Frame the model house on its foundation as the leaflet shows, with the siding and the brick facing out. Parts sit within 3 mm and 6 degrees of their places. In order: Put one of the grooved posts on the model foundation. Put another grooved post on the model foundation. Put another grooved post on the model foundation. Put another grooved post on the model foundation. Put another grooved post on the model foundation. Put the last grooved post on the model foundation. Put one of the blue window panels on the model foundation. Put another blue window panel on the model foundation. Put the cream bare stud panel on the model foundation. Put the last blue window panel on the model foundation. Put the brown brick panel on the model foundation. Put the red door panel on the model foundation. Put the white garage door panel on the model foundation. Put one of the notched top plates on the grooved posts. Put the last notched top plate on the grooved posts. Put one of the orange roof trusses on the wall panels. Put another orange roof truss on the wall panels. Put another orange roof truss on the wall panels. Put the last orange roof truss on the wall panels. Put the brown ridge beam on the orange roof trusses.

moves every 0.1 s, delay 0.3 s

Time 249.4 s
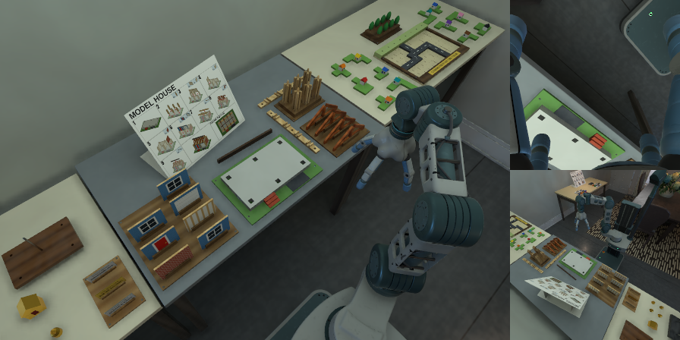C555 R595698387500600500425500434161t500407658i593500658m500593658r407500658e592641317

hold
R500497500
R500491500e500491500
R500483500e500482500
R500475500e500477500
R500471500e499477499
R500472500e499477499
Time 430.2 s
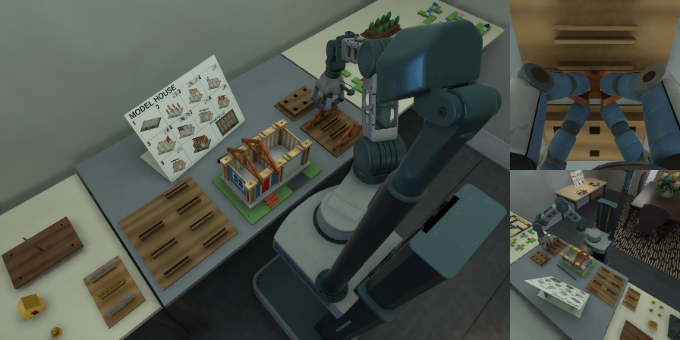C555 R573734490500600500400500508023t500480657i520500657m500521657r480500657e583633429

Rt500501499i496500498m500497499r504500498
Rt500506497i489500494m500491495r511500494
Rt500511494i482500490m500485491r518500490
R500493500t500511494i482500490m500484490r518500490
R500480499r517500491
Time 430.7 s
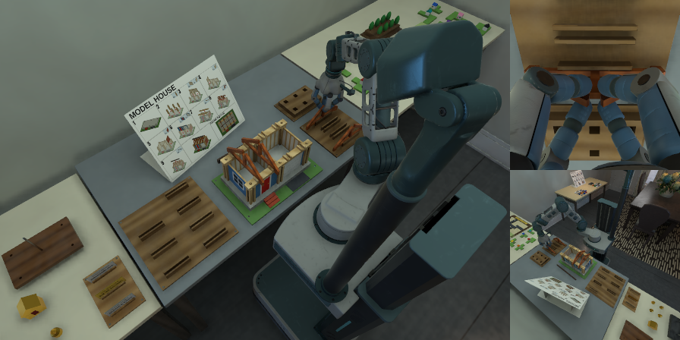C555 R573734490500600500400500508016t500482658i517500658m500517658r482500658e583633429

R495468494500496500500m500486492
R487461485500490500500
R478460476500483500500
R472465468500478500500
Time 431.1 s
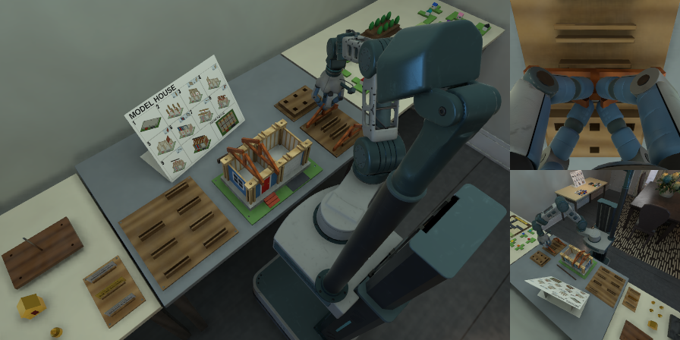C555 R573731490500600500400500508012t500485656i515500657m500516656r485500656e583631427

R469469464499475500500
R468471463499473499500
R467471463499473499500
R467471462499473500500
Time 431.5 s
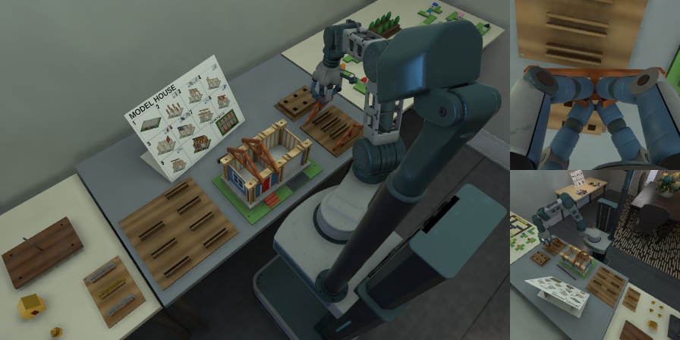C555 R565715481500600501401500486012t500485656i515500657m500516656r485500656e583625415

R467471462499473500500
R467471462499473500500
R466475461499473500500
R464480459499471500500
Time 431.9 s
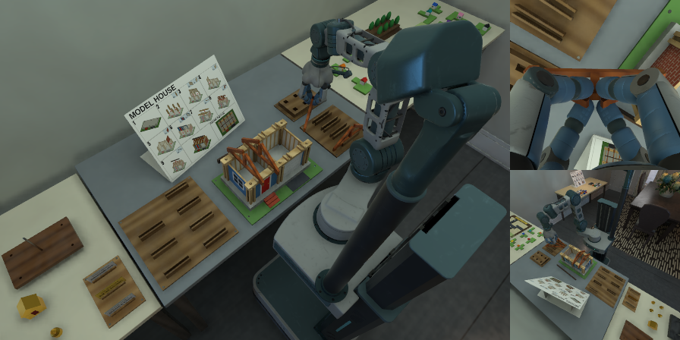C555 R551703465500600501413501450012t500485656i515500657m500516656r485500656e583621402

R463486458499470500500
R462493457499470500500
R463502458499470500500
R464510459499471500500
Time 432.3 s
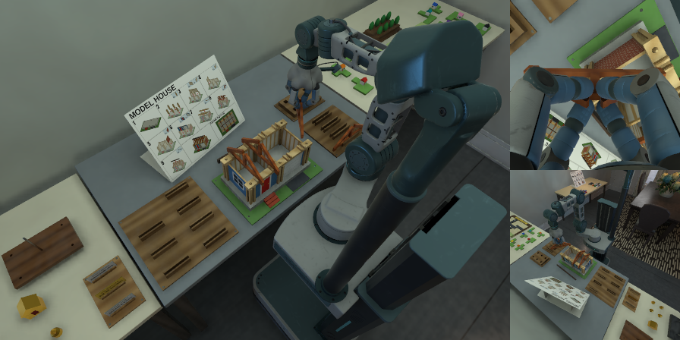C555 R538692449500600501440501420012t500485656i515500657m500516656r485500656e584620394

R470516467499476500500
R481520479499485500500
R492517490499492500500
R498508496
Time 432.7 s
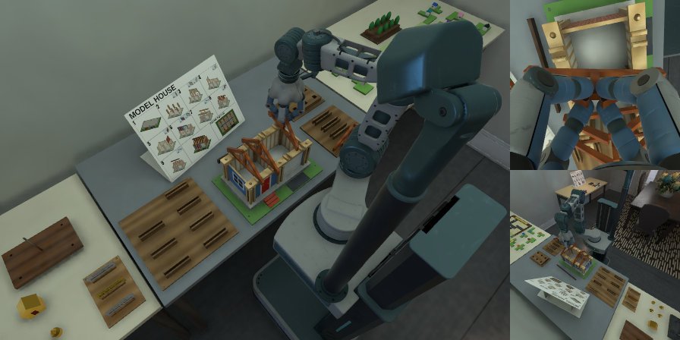C555 R523692432500600501478501402012t500485656i515500657m500516656r485500656e584620393

R499502499
hold
hold
R500502500499500501500
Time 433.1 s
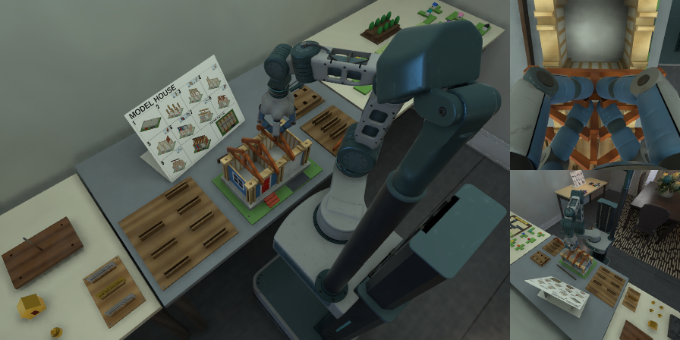C555 R518698426501600500493501400012t500485656i515500657m500516656r485500656e581620395

R500504500499499501500
R500507501
R500508500
R500509500
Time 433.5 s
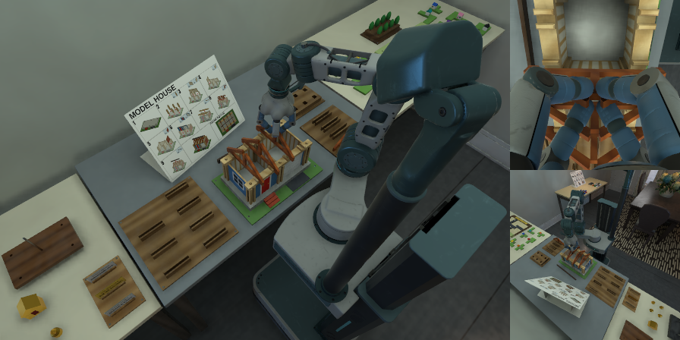C555 R517699425500600500493500400012t500485656i515500657m500516656r485500656e581620395

R501507500t500509496i483499491m501485492r516499492
R500505500
hold
hold
